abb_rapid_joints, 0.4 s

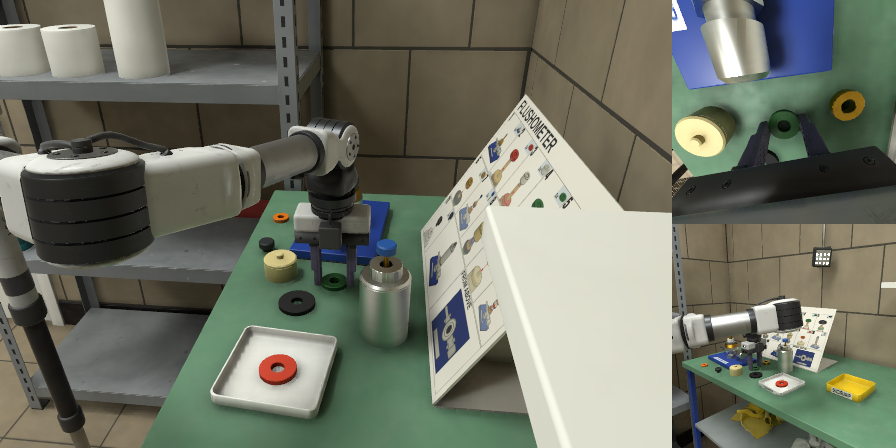R joints 39 97 -97 108 -86 81 -21, 705 124 14, 1 0 -100, 100 0 1, 41. Torso joints 567. Base. Camera 786 -557 477, -10 88 -47, 99 11 -1
MoveAbsJ [38.6,97.4,-97.0,108.2,-85.6,80.7,-21.2], vmax, fine, tool0;
g_MoveTo 40.6;
Set_torso [567.5];
Set_base [0.0,0.0,0.0];

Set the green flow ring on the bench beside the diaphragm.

MoveAbsJ [38.6,97.3,-97.1,108.3,-85.7,80.6,-21.2], vmax, fine, tool0;
g_MoveTo 57.6;
Set_base [0.0,-0.1,0.0];
